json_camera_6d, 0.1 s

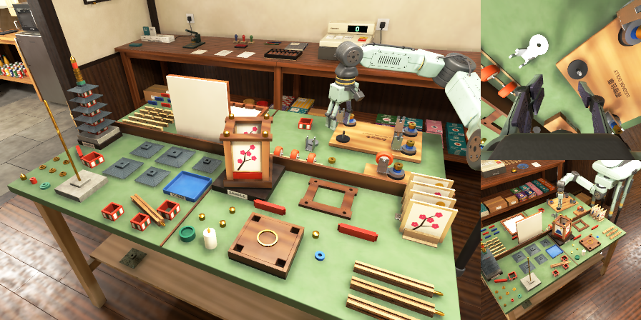R 362 -140 1117, 5 82 56, 90 -29 34, 62. Base. Camera 642, -5 -83 -56
{"arm": {"position": [0.362, -0.140, 1.117], "rotation": [-0.441, -0.490, 0.752, 0.896, -0.285, 0.340], "gripper": 0.062}, "base": [0.000, 0.000, 0.000]}

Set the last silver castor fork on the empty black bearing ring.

{"arm": {"position": [0.349, -0.137, 1.114], "rotation": [-0.721, -0.361, 0.591, 0.691, -0.435, 0.577], "gripper": 0.062}, "base": [0.000, 0.000, 0.000]}
